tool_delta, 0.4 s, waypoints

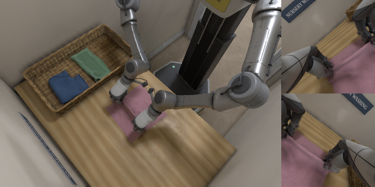R -55 1035 486, -1 100 -1, -76 -1 -65, 0, tips 17 41 135, 26 53 135, 7 53 136, -11 52 132. L 52 1034 349, -1 100 -1, 81 1 59, 0, tips 17 -41 135, 27 -54 136, 7 -54 136, -12 -52 131. Base. Camera 1089, 5 89 46, 100 -6 0

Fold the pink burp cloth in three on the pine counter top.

R499486485501499500500t503524490i496489495m499491496r500500500 L499518485497500500500t503475490i494513494m499508495r500500500 B500500500
